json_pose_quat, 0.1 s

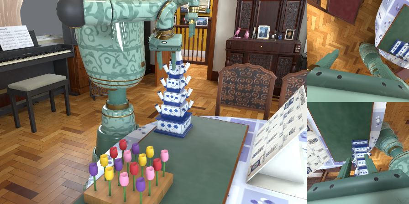R 335 -296 361, 2 30 -96, -100 1 -2, 39. L 346 340 422, 0 0 -100, 1 -100 0, 110. Base. Camera 531 -1237 568, -24 91 -34, 97 26 1
{"right": {"position": [0.335, -0.296, 0.361], "rotation": [0.112, -0.697, 0.701, 0.099], "gripper": 0.039}, "left": {"position": [0.346, 0.340, 0.422], "rotation": [0.001, 1.000, 0.004, -0.001], "gripper": 0.110}, "base": [0.000, 0.000, 0.000]}

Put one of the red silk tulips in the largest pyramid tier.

{"right": {"position": [0.329, -0.349, 0.337], "rotation": [0.101, -0.718, 0.683, 0.087]}, "left": {"rotation": [0.000, 1.000, 0.004, -0.001]}}
